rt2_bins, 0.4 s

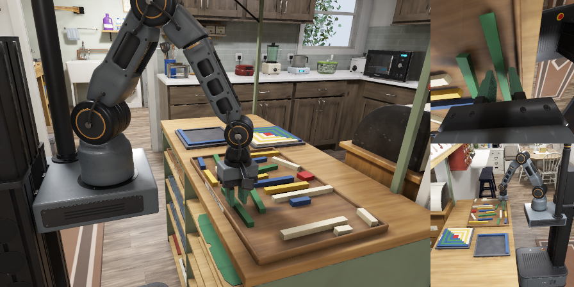R 389 -171 38, 0 -1 -100, -100 2 0, 26. Base. Camera 103 -757 435, 33 88 -35, 94 -35 2

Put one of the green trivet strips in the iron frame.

0 128 129 125 128 128 128 255 128 128 128
